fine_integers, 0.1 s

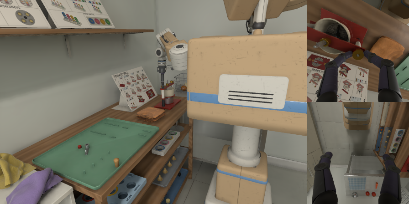R 284 15 329, 0 0 -100, 0 100 0, 126, tips 0 -74 146, 0 74 147. L 447 579 174, 0 0 -100, -91 -41 0, 27, tips 0 23 146, 0 -21 147. Base. Camera -770 -8 518, 83 46 -33, 47 -88 -5
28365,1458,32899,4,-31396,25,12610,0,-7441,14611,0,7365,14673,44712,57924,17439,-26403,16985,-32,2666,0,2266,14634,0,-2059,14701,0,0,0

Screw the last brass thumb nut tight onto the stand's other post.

28358,1447,32901,3,-31400,33,12610,0,-7436,14613,0,7360,14675,44695,57920,17411,-26404,16988,-25,821,0,226,13889,0,305,13643,4,2,1
